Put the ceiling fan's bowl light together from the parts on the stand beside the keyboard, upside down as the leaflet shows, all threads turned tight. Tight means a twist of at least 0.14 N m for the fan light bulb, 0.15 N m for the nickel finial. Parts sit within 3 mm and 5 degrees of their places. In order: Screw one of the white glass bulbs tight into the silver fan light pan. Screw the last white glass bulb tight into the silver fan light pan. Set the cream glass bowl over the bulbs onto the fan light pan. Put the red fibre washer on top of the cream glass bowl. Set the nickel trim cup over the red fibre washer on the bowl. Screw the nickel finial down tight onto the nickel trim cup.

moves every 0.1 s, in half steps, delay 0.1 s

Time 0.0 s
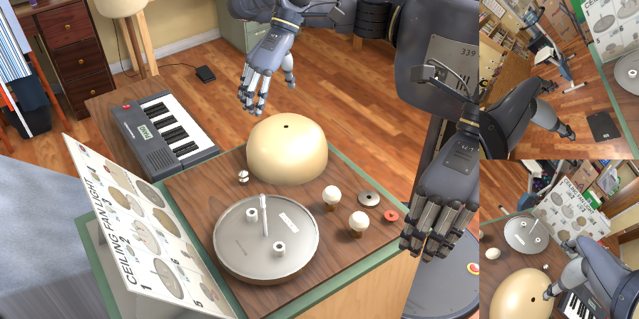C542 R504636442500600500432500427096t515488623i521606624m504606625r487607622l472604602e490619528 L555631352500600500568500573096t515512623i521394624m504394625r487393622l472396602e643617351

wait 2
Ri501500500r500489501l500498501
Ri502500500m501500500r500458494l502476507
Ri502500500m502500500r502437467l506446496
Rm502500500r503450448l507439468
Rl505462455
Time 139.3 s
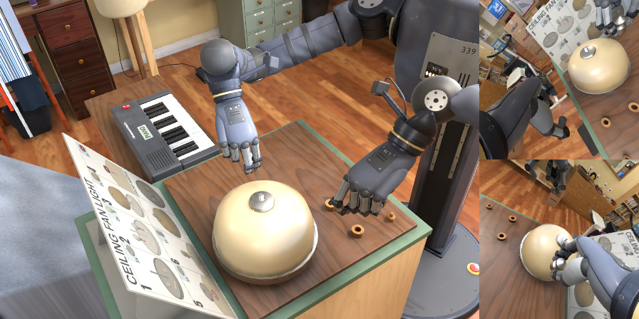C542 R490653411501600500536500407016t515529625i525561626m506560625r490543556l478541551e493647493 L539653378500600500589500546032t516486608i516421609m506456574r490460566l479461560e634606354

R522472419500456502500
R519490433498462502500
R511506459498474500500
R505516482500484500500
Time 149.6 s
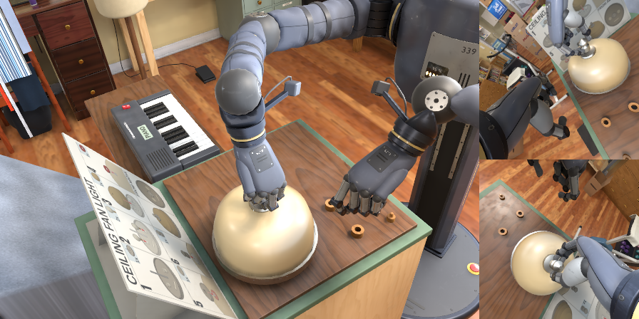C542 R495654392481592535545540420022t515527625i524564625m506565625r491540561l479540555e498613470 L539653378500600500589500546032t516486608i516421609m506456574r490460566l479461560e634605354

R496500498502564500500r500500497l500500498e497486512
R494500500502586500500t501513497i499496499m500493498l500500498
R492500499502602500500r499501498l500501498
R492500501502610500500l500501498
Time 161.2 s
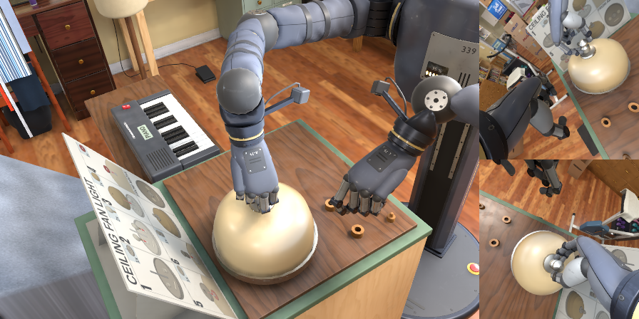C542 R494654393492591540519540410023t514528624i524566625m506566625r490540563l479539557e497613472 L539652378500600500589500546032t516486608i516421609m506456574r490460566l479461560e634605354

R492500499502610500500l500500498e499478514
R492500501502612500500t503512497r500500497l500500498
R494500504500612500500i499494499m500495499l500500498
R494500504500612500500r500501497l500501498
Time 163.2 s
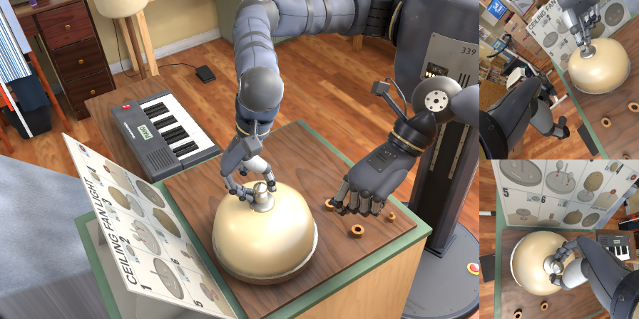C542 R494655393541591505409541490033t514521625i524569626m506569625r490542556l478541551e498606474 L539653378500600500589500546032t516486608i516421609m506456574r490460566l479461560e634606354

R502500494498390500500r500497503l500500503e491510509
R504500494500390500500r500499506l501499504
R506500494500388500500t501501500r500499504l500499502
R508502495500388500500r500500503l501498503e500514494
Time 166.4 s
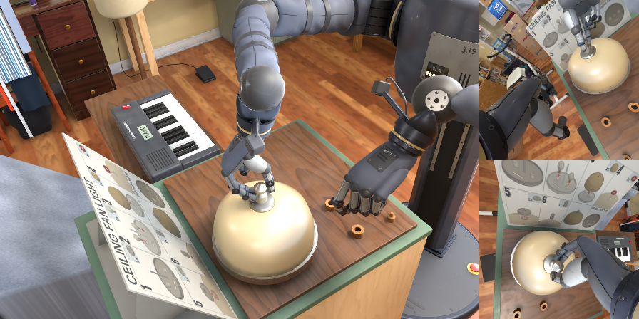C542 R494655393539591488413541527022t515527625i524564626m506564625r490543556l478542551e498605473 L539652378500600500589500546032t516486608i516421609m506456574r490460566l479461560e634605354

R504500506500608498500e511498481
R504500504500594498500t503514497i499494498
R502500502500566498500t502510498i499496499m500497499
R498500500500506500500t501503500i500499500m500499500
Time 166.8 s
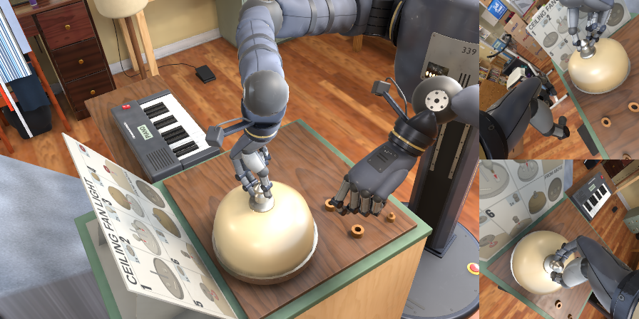C542 R494655393523591466448541575022t514527625i524563626m506564625r490543556l478542551e500605470 L539652378500600500589500546032t516486608i516421609m506456574r490460566l479461560e634605354

R496500498500450500500t500499500i500501500m500501500
R494500496500414498500t500498500i500502500m500502500e493496516
R494502494500396498500t499497500i500503500m500504500
R497500492500390500500t500497500i500504500m500504500
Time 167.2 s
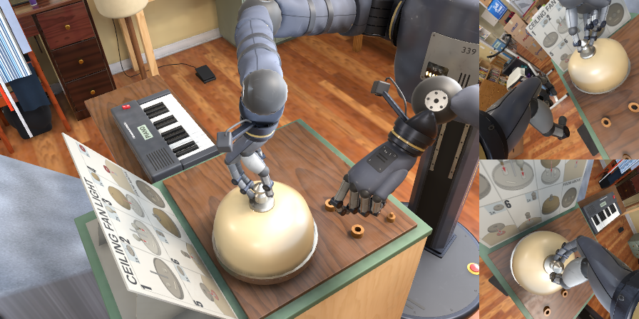C542 R494655393538591484417541537028t515523625i524566626m506566625r490543556l478542551e499605472 L539653378500600500589500546032t516486608i516421609m506456574r490460566l479461560e634605354

R501500492498388500500t500497499e489508517
R503500492498388500500e491504515
R503500492500388500500t500501500i500502500m500501500r500499502l500499501e493508510
R505500492500388500500t500502500r500498506l501498505e496512504
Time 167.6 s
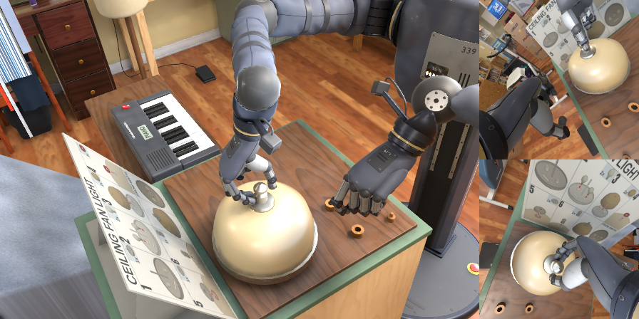C542 R494655393538591517417541463033t515521624i524569626m506569625r490543556l478542551e497606475 L539653378500600500589500546032t516486608i516421609m506456574r490460566l479461560e634605354

R507500492498388500500r500499504l500498504e496516500
R508498495498390500500t500502500r500497504l501498504e498514498
R506498498500390500500r500498504l500499504
R508500499500388500500
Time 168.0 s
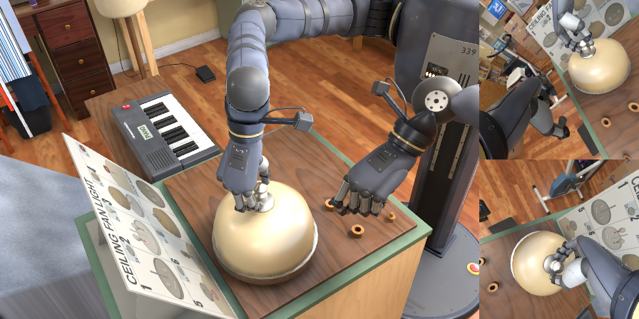C542 R494655392513591539472541413032t515523624i524570626m506570625r490539562l479539557e497610474 L539653378500600500589500546032t516486608i516421609m506456574r490460566l479461560e634606354

R508502501500390500500t500505500i500493499m500496500r500501504l500500503
R508500503498402500500t500505500
R506500502498418500500t500505500i500494500m500496500e505502488
R504500502500442500500t500499500i500495500m500495500
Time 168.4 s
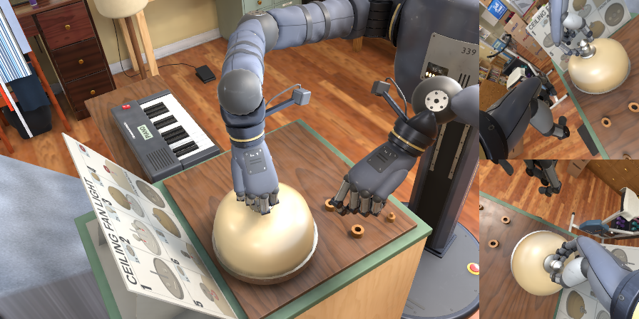C542 R495655392484592537537540416024t515526625i524565625m506566625r490540566l478539559e498613471 L539652378500600500589500546032t516486608i516421609m506456574r490460566l479461560e634605354

R502498500500468500500i500501500
R500500500500498500500t500503499i499498499m501500500
R498500500500522500500t500510498i499497499m500500499r500500499l500500499
R496500500500550500500t501514497i499494499m500498499r500500497l501500497
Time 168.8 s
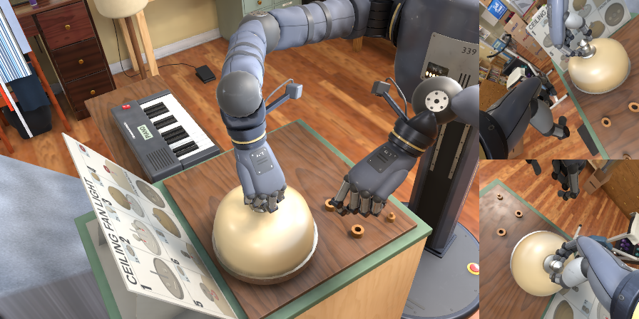C542 R495655392482592536542540419024t515525625i524564625m506565625r490540566l478539559e498613471 L539653377500600500589500546032t516486608i516421609m506456574r490460566l479461560e634605354

R494500500502576500500t501515496m500496498
R492500499502596500500t502513497i499494498m500495498r500500497l501501497
R492500499500606500500i499493498m500494498r500500497l501501497e495480518
R492500501500610500500
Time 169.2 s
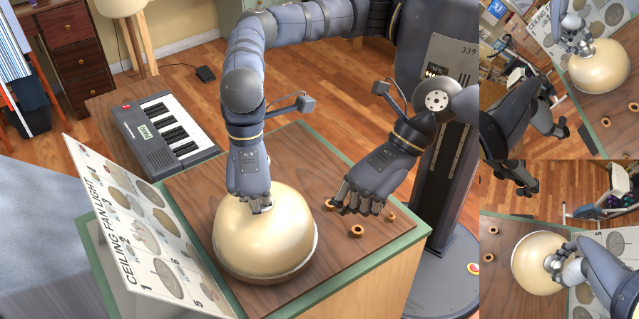C542 R494655392509591540483541410022t514527624i524563625m506565625r490540562l479540555e497610474 L539653378500600500589500546032t516486608i516421609m506456574r490460566l479461560e634606354

R492500503502612500500r500500497l500500498
R492500505502612500500
R494500506502612500500r499500497l500500498e504480500
R495500508502612500500
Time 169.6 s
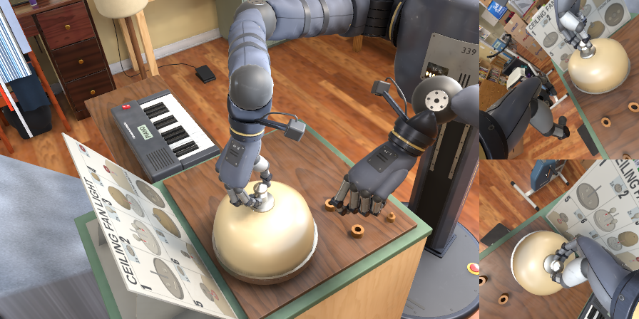C542 R494655393536591521422541453022t514527625i524563625m506565625r490540559l479540553e497607476 L539652377500600500589500546032t516486608i516421609m506456574r490460566l479461560e634605354

R497500508502612500500
R499500508502612500500t503513497r500501498l500501499
R499500508500612500500e511488485
R501500508500612500500e511490483
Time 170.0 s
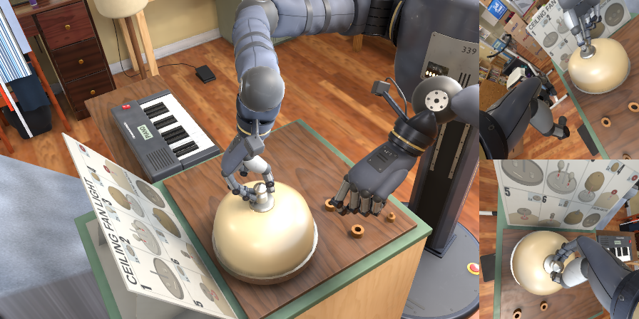C542 R494655393539591487413541527022t515527625i524563625m506565625r490541557l478541552e498605473 L539653378500600500589500546032t516486608i516421609m506456574r490460566l479461560e634605354

R504500506500608498500e512496479
R504500504500592498500r500502499l500501499
R502500502500566498500t502509498i499496499m500497499r500501500
R498500500500508498500t501503500i500499500m500499500l500500501
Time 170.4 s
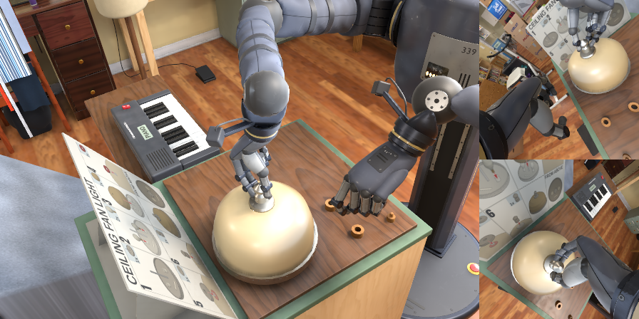C542 R494655393524591467445541573022t515526625i524563625m506565625r490542556l478541551e500604471 L539653378500600500589500546032t516486608i516421609m506456574r490460566l479461560e634606354

R496500498500450498500t500499500i500501500m500501500r500499500l500499501
R494500496500412498500t500498500i500502500m500503500r500499500e493496514
R496500494500396498500t499497500i500504500m500504500
R499498492498390500500t499497500i500504500m500504500
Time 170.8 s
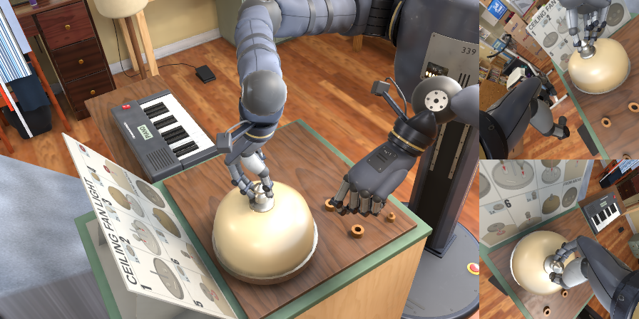C542 R494655393538591484417541537028t515523625i524565626m506567625r490541557l478541552e499605472 L539653378500600500589500546032t516486608i516421609m506456574r490460566l479461560e634605354

R499500492498388500500
R501500492500388500500t500500499i500503500r500499502l501500502e493504514
R503500492500390500500r500499506
R505498492498390500500t500502500l501499505
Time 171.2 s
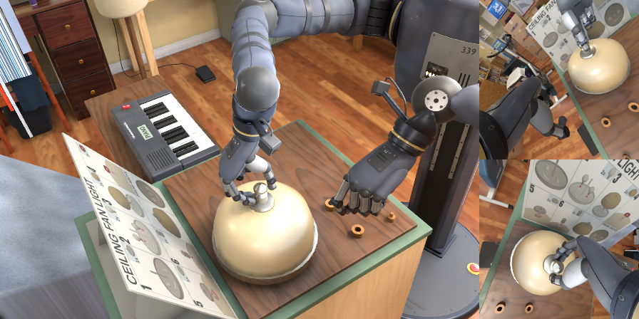C542 R494655393539591513413541472032t515522625i524569626m506570625r490540558l478540553e497606474 L539653378500600500589500546032t516486608i516421609m506456574r490460566l479461560e634605354

R506500494498388500500t500501500l500499503
R508500495498388500500r500500502e498514498
R508500497500388500500r500500502l500500502e503508492
R508500499500388500500i499500500r500500502
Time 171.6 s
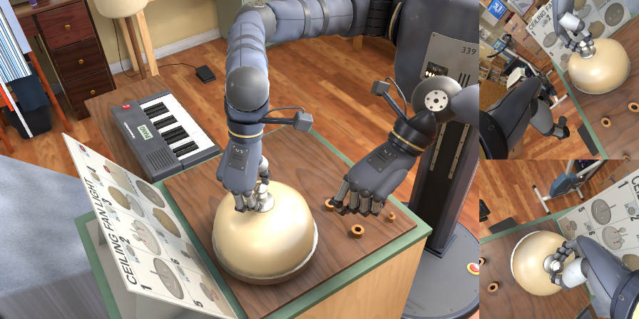C542 R494655392513591539472541413031t515523624i524570626m506570625r490540563l478539557e497610474 L539653378500600500589500546032t516486608i516421609m506456574r490460566l479461560e634605354

R508500501498392500500t500505500i499494500m500495500r500500503l501500503
R508500503498402500500
R506500502500416500500t500502500i500494500m500495500
R504500502500442500500i500498500m500499500
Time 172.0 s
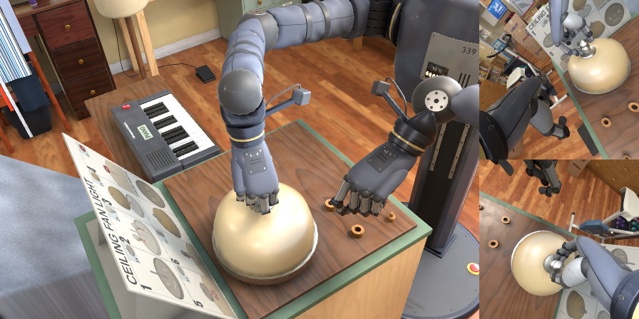C542 R495655392484591537537540416025t515526625i524566626m506566625r490540566l479539559e498613471 L539653378500600500589500546032t516486608i516421609m506456574r490460566l479461560e634605354

R502500502500468500500t500505499i500497499m500498499r500500499
R500500502500486500500t500511497i499496498m500497498r500500497l500500498e502492500
Rt500512497i499495498
Rt500509498i499497499m500497499r500500497l500500497
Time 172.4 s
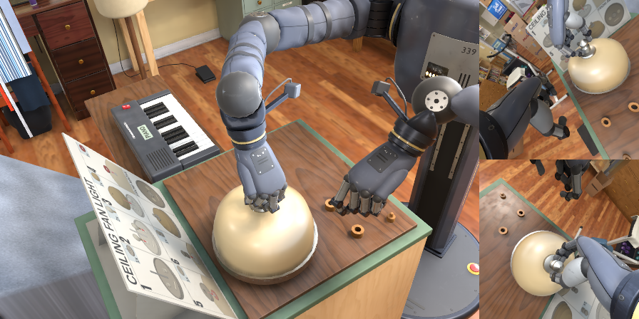C542 R495655392478592534550540423023t516527624i524564625m506566625r490540564l479539558e498613470 L539653378500600500589500546032t516486608i516421609m506456574r490460566l479461560e634606354

Rt499507498m500496499r500500497
R500500500500502500500i500496499r500500497l501500498
R500500500500512500500r500500497l501501498
R498500498502526500500
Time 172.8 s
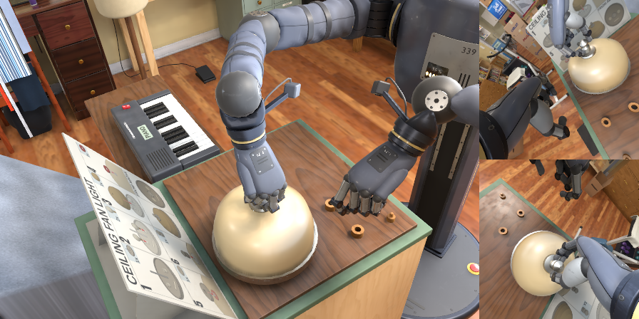C542 R495655392480592534547540421024t515526624i524564625m506566625r491540561l479540555e498613471 L539653378500600500589500546032t516486608i516421609m506456574r490460566l479461560e634605354

R496500498502550500500t500508499r500501497l500500498
R494500498500576500500
R492500499500594502500i499498500l500500498
R490500501502606502500t502509498r499501499e495484516
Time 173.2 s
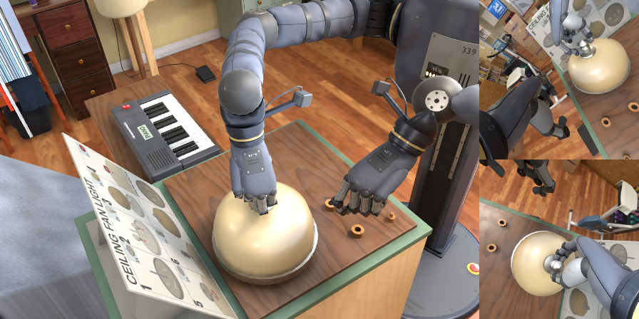C542 R495655392500592540501540408024t514526624i524564625m506566625r491540558l479540553e497612473 L539653378500600500589500546032t516486608i516421609m506456574r490460566l479461560e634605354

R490500501502612500500l500501499e499476514
R492500503500612500500t501508498i499497499r499501499l500501499
R492500505500612500500
R493500508502612500500
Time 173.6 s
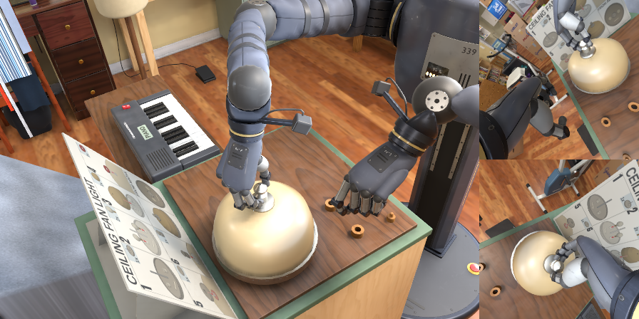C542 R494655392530591527433541438024t515526624i524564625m506566625r490541557l478541552e496608476 L539653378500600500589500546032t516486608i516421609m506456574r490460566l479461560e634606354

R495500508502612500500r500502499e506482494
R497500508500612500500t500509498i499496499m500495499e509480491
R497500508500610500500t500508498i500497499m500496499
R499500510502610498500t501510498
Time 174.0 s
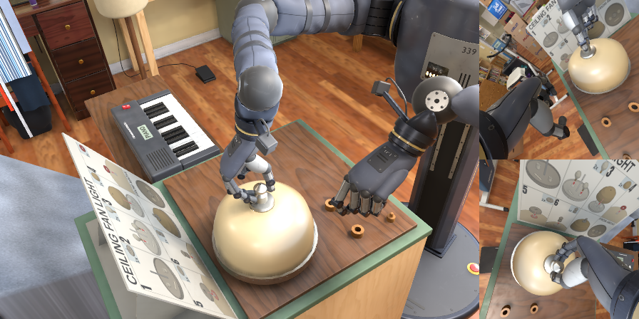C542 R494655393541591500409541498024t515526624i524564625m506566625r490543556l478541552e497605475 L539653378500600500589500546032t516486608i516421609m506456574r490460566l479461560e634605354

R501500508502612498500t502509498
R503500508500608500500t503510498e509498481
R504500504500594500500t506511498i499496500e511492483
R502500502500568498500t504508498i499497499
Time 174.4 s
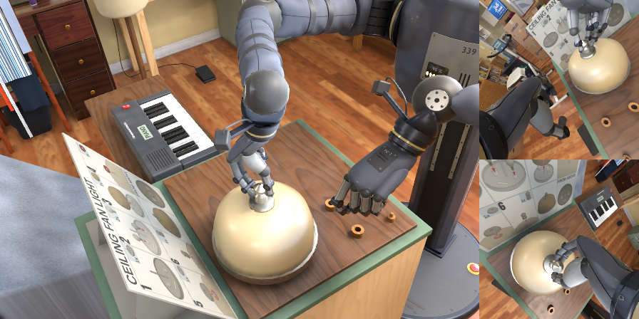C542 R494655394526591469441541569023t512526624i524563625m506565625r490543556l478541551e500604471 L539652378500600500589500546032t516486608i516421609m506456574r490460566l479461560e634605354

R498500498500510498500t501502500i500499500m500499500
R494500496500456498500t500499500i500501500m500501500
R492498493500422498500t500498500i500503500m500502500
R495498492500406500500t500497500i500504500m500504500
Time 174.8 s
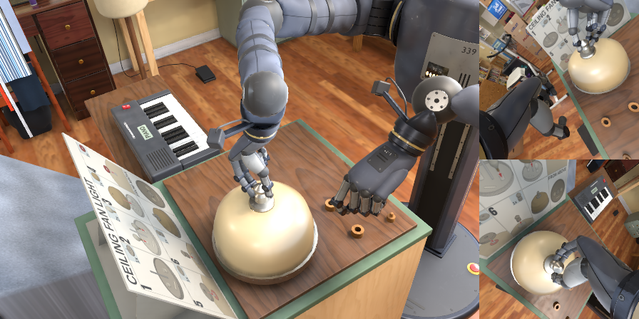C542 R494655393533591475428541556026t512524624i524564625m506566625r490543556l478541551e499605471 L539653378500600500589500546032t516486608i516421609m506456574r490460566l479461560e634605354

R498498494498400500500m500503500e491496517
R500498494498400500500
R503496492500400500500t501500500i500502500m500501500r500498502l500499502
R503498492500402500500t503507500i500495500m500495500r500497510l501498508
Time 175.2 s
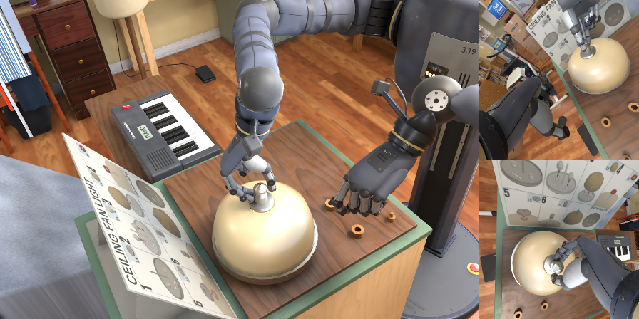C542 R494654393541591504409541492031t512522624i524568625m506569625r490543557l478541552e498605474 L539652378500600500589500546032t516486608i516421609m506456574r490460566l479461560e634605354

R502500494500412500500t503507500i500495500m500495500
R502500496498426500500t502506500m500495500e495504508
R502498498498448500500t501500500i499495500m499500500
R502498500500470500500t500505499i499499500m500499500
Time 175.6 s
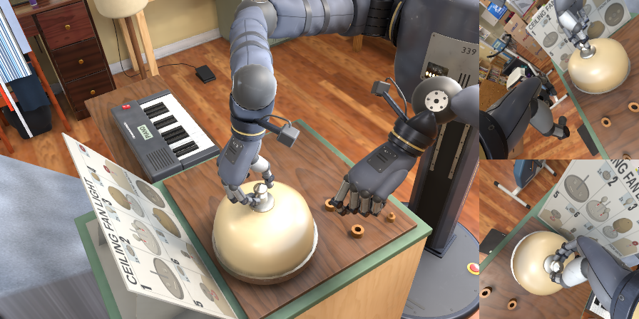C542 R494654392533591524427541445024t515525625i524564626m506565626r490540566l479539559e497607475 L539653378500600500589500546032t516486608i516421609m506456574r490460566l479461560e634606354

R500500500500486500500t500509498i499497499m500497499r500500499l500500499
Rt500513497i499495498m500495498r500500497l500500497
Rt499508498i500497499m500497499
Rt499509498i500497499r500500497l501500497
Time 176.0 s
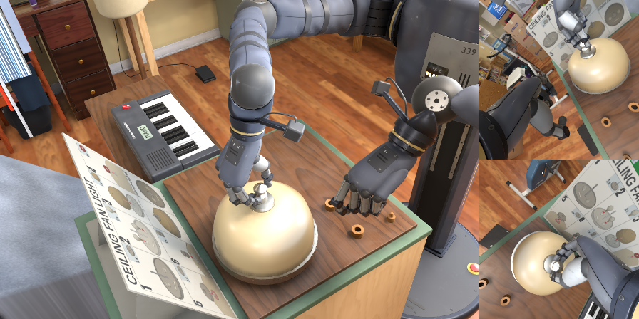C542 R494654392531591526430541441023t516526625i524564625m506565625r490540563l479539557e497607475 L539653378500600500589500546032t516486608i516421609m506456574r490460566l479461560e634605354

Ri499496499m500496499r500500497l501501498
Ri499496499l501501498
R500500500500504500500t500516496i499493498m500494498r500500497l500500498
R500500500500512500500t501523493i499490497m500490496l500500498
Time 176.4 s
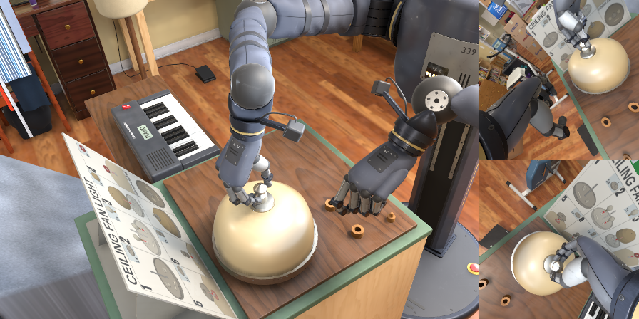C542 R494654392532591526430541442023t515526625i524563625m506565625r490540560l479540554e497607475 L539653378500600500589500546032t516486608i516421609m506456574r490460566l479461560e634605354

R500500502500526500500r500501497l500500498
R498500502500542500500t501524492i498490497m499489495l500501498
R498500504500556498500t503526492i498490497m499487495r500501498
R498500504502566498500t506529490i498489496m499486494r500501498l500501499
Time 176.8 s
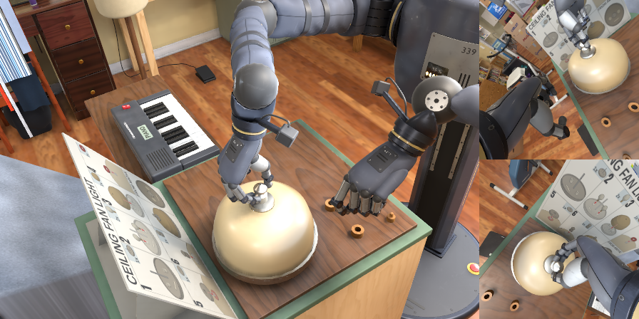C542 R494654392536592517418540459021t511527624i524561625m506565625r490541558l479540552e497607475 L539653378500600500589500546032t516486608i516421609m506456574r490460566l479461560e634605354

R496500506502572498500t509531489m499483493l500501499e507488490
R498500506502574500500t510533487m499482492r500501499
R497500508502574500500t511533487r499502499
R500502506502574498500t513533487
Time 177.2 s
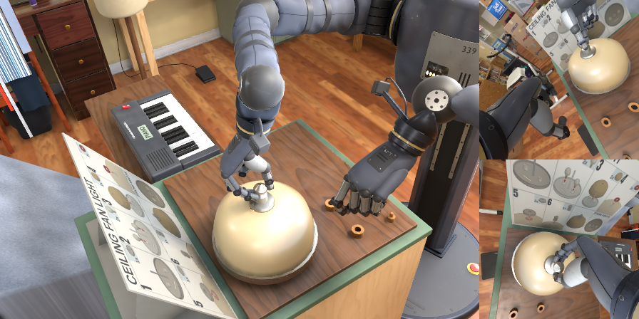C542 R494654392539592493409540513019t507528624i524558624m508566626r490542556l478542551e498605473 L539653378500600500589500546032t516486608i516421609m506456574r490460566l479461560e634605354

R500502506502570496500e509496487
R500502506502562496500t518532487m497480491
R500502506502548498500
R500502504500530498500t519532487
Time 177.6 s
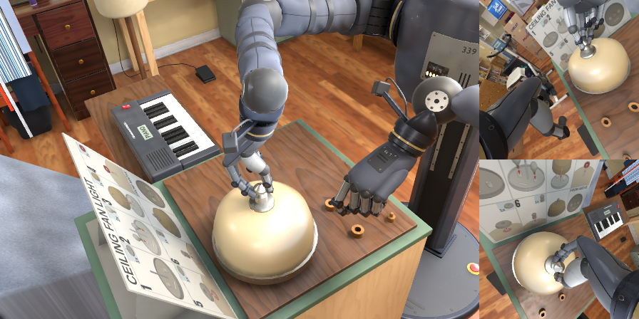C542 R494654392534592478422540548018t507529624i524557624m506567626r489543556l478542551e499604471 L539653377500600500589500546032t516486608i516421609m506456574r490460566l479461560e634605354

R498502502500516496500
hold
hold
R496502500t514529490m500483493
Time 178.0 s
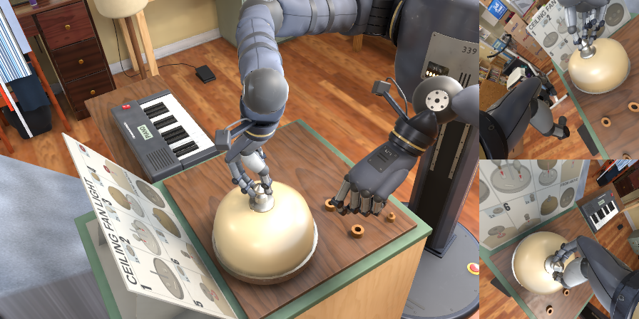C542 R494654393531592475428540556018t510529624i525558624m505566625r489543556l478542551e500604471 L539652378500600500589500546032t516486608i516421609m506456574r490460566l479461560e634605354

Rt507514497i498496499m500492497
R496502498500494498500t499500500i500501500m500501500
R496502498500484498500t499499500i500502500m500502500
R496504498500468498500t499498499i501504500m500504500
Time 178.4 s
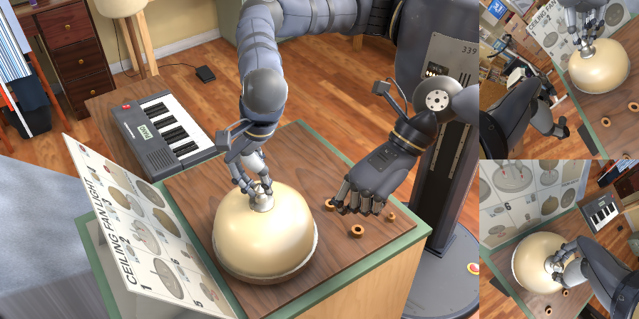C542 R493654392533592477425540552021t510526625i524559624m504566625r489543556l478542551e500604471 L539652378500600500589500546032t516486608i516421609m506456574r490460566l479461560e634605354

R498502496500452498500t500497499i501505500m500505500
R500500496498438500500t502495499i500508501m501506500r500499502l500499501e493500512
R502500496498430500500t504497500i499508501m501502500r500498506l500499503
R502498496500428500500t504499500m501500500r500499504l501497504
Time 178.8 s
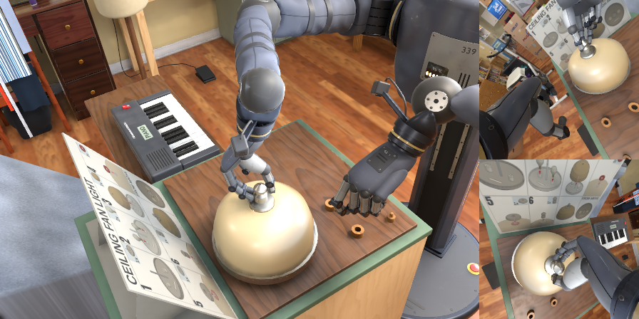C542 R493654392540591493410541516033t512521624i525567625m505572625r490542558l478541552e498605473 L539653378500600500589500546032t516486608i516421609m506456574r490460566l479461560e634605354

R502500496500428500500t503505501i499497501m501496500r500498508l501498507
R502500496500434500500i499496500m501495500l501499506e495500510
R502500498500444500500t501505500i500495500m501495500
R502498500498462500500t500501500i500495500m500495500 L502500500
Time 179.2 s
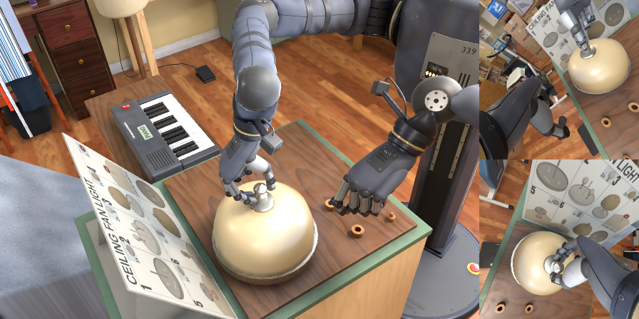C542 R494654392539591513413541472026t515525625i524565625m506567625r490540566l479539559e497606474 L539652377500600500589500546032t516486608i516421609m506456574r490460566l479461560e634605354

R502500500498478500500m500495500
R500500500500490500500t500501500i499500500m500499500
Rt501514497i499495498m500495498r500501499l500500499
R502500502500506500500t502526492i498490496m500491495r500500497l501500497 L500500502
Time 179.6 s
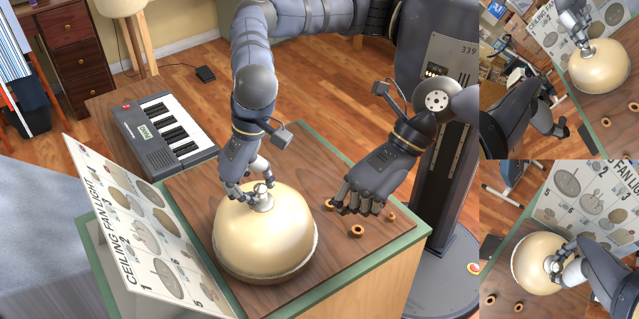C542 R494654392537591517417541463024t515525625i523563625m506565626r490540566l479539560e497606475 L539653377500600500589500546032t516486608i516421609m506456574r490460566l479461560e635605354

R502500502500514500500t503532488i498486495m499486494
R500500502500526500500m499485493r500500497l501501497
R498500502500538500500t504530488i498486495m499482492r500500497l501500497
R498502504500550498500i498488496
